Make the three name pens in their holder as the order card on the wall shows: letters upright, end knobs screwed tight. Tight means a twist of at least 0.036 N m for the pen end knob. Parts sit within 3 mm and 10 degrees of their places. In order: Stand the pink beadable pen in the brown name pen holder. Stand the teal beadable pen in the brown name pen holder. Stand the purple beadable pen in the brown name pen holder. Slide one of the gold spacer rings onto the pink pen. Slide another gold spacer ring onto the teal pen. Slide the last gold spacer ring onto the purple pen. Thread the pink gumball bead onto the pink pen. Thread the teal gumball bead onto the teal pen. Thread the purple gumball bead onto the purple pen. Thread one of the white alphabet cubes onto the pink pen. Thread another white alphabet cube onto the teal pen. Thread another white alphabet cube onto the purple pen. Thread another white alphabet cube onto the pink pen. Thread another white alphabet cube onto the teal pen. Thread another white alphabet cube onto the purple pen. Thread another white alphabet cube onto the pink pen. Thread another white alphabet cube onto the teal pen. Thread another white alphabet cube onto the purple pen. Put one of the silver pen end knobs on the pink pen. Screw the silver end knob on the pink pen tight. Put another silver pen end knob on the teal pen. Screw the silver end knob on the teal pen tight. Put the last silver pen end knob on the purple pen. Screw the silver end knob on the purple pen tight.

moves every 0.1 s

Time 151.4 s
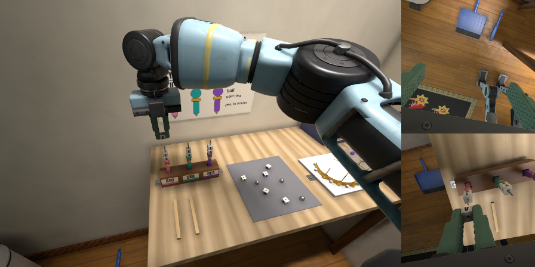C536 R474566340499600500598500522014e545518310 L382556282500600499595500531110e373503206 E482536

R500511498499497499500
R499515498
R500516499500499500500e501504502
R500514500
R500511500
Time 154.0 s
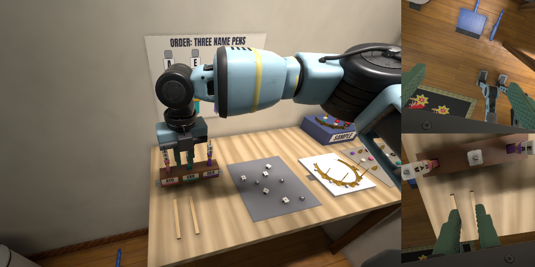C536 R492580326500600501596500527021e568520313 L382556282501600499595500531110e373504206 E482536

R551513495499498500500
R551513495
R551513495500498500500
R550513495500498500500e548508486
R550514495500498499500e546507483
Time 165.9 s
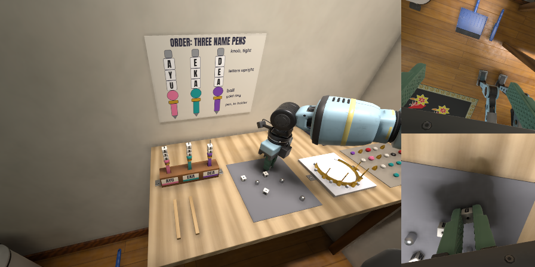C536 R564610353500600500582500557014e616539298 L382556282500600499595500531110e373503206 E482536

R487466499500504500500e495485502 Le500500501
R475465497500507499500e486481508
R465466497499508500500
R461470496499507500500
R460471496500507500500
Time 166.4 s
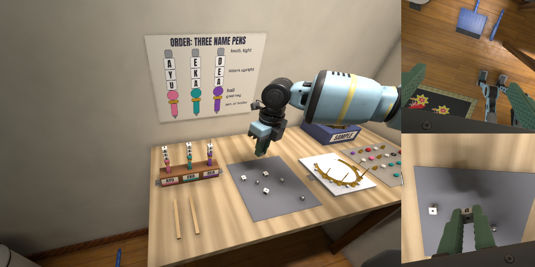C536 R550592352500600500588500547014e609531302 L382556282500600499595500531110e373503206 E482536

R460471496500508500500
R459471496500508500500
R459472497500508500500e469482510
R459472496500507500500e469482508
R460471496500507500500e467483507
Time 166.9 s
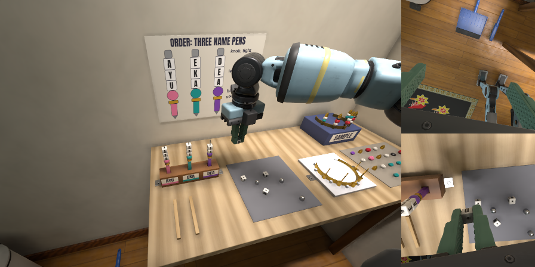C536 R528576350500600500594500534014e593523308 L382556282500600499595500531110e373504206 E482536

R461472496500508500500e466485506
R462474497500507500500e466486504
R468480497500506500500e471488502
R476489498500504500500
R487497499
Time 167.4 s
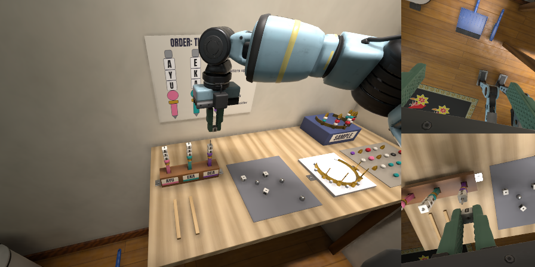C536 R509564348500600500597500523014e576516311 L382556282500600499595500531110e373504206 E482536

R495504500500501500500
R499505500
hold
hold
hold
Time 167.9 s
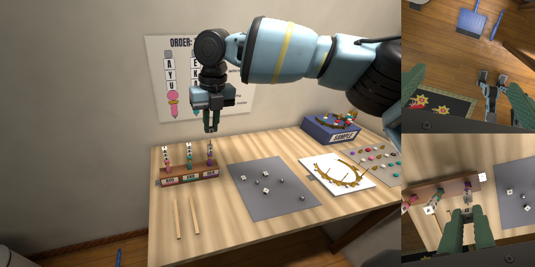C536 R508566348500600500598500522014e575516311 L382556282500600499595500531110e373504206 E482536

R500506499501498500500
R500513498501497500500
R500516499500498500500
R500515500
R500512500
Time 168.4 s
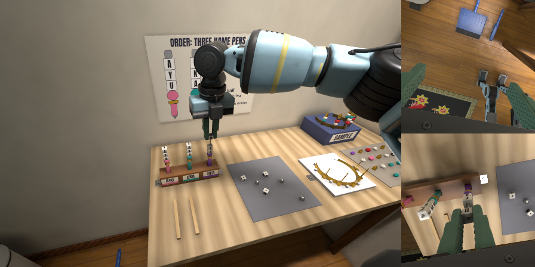C536 R508572347500600500597500525014e576519312 L382556282500600499595500531110e373504206 E482536

R500510500
hold
hold
hold
R500505500
R500509500
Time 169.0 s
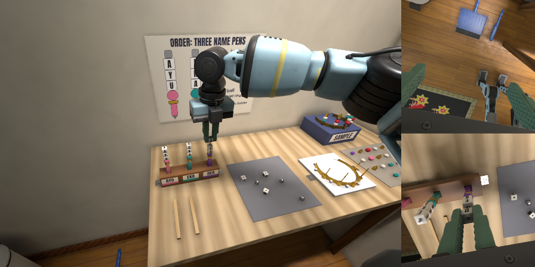C536 R508575348500600500597500524014e576521312 L382556282500600499595500531110e373504206 E482536

R500509500
R500506500500499500510
R500504500500499500507
hold
hold
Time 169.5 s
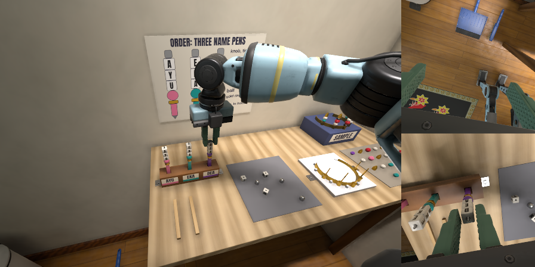C536 R508578348500600500597500525021e577522313 L382556282500600499595500531110e373504206 E482536

hold
hold
R503497487e509492496
R507495474500497500500
R514497472500483501500
R520504477500467501500
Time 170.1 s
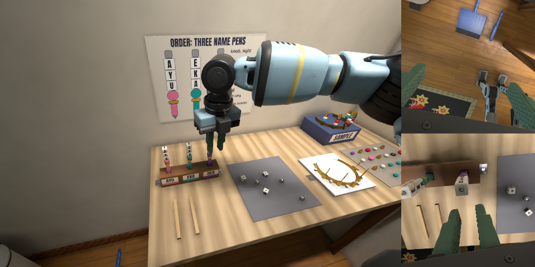C536 R512577338499600501591500542021e583520311 L382556282501600499595500531110e373504206 E482536

R522509487499457500500
R521512496499453499500e519510497
R520513500500452500500e518508496
R520513500500451500500e518511496
R521513500500451500500e517512496
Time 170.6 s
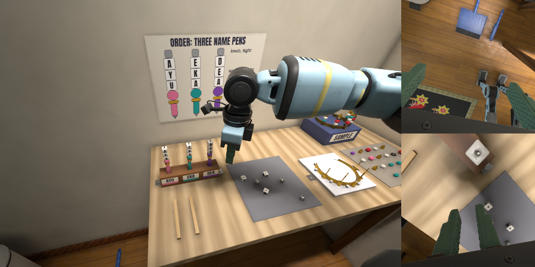C536 R524584336500600500525500597021e595526309 L382556282501600499595500531110e373503206 E482536

R521513500500451500500e518512495
R520513500500451500500e518510494
R520513500500450500500e516510494
R521513500500450500500e517511493
R521513500500451500500e517508492
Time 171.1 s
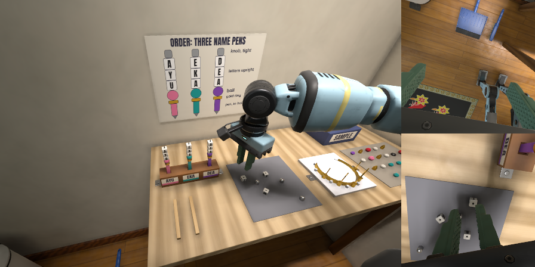C536 R535591336500600500437499578021e605532305 L382556282500600499595500531110e373504206 E482536

R520512500500451500500
R520513500500450500500
R520513500500451500500
R520514500500453500500e515507491
R516516500500461500500e512505492
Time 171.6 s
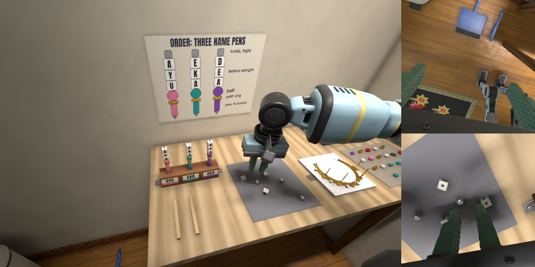C536 R546598336500600500400500500021e613537300 L382556282500600499595500531110e373504206 E482536

R512518500500471500500
R506515500500484500500
R503511500500493500500
R501505500
R500502500
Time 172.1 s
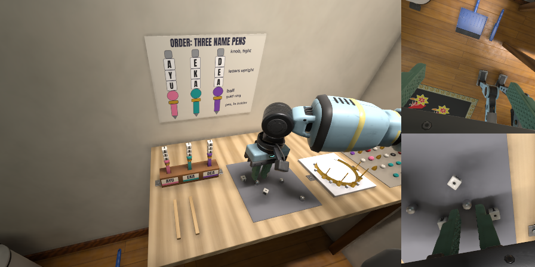C536 R548604336500600500402500479021e615540299 L382556282500600499595500531110e373504206 E482536

hold
hold
R501507500
R501514500
R501517500
R500515500
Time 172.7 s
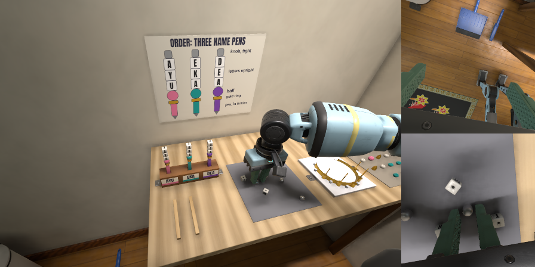C536 R548610336500600500402500479021e615542299 L382556282500600499595500531110e373504206 E482536

R500511500
R500507500
hold
hold
R499500500500500500486
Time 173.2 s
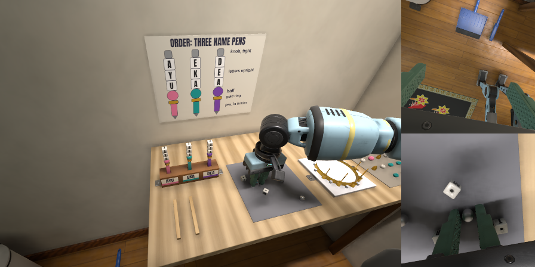C536 R548613336500600500402500479021e615543299 L382556282500600499595500531110e373504206 E482536

hold
R500500500
hold
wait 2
R500485500500499499500
R497471500500497499500e498487501
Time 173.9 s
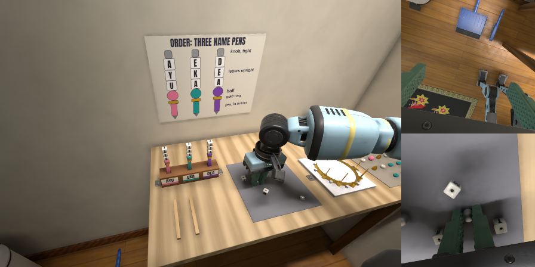C536 R548610336500600500402500478013e615542299 L382556282500600499595500531110e373504206 E482536

R484465501500492500500e489484507
R470465501499488500500e478484514
R461467502499486500500e469486519
R457470503500486500500e465486518
R456471502500486500500e462485517
